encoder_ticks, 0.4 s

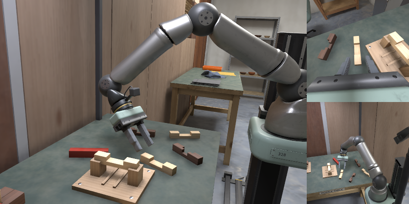R joints 74 54 2 80 24 83 27, 284 -438 905, 25 66 -71, 94 -35 0, 44. Torso joints 549. Base. Camera 920 -218 1227, -92 -29 -26, -31 95 6
2885,2667,2075,2960,2326,2996,2359,44,549,0,0,2048

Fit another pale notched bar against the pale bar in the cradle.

2888,2671,2075,2959,2327,2998,2358,44,549,0,0,2048
